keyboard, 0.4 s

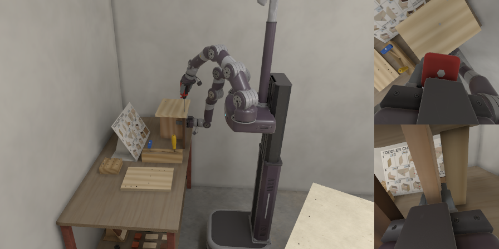R -74 999 2017, -99 0 10, 10 0 99, 22. L -16 707 1902, -26 91 32, 78 1 62, 46. Base. Camera 1908, 0 45 89, 100 0 0

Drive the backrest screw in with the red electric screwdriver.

R> x22 L> f4 s1 x10
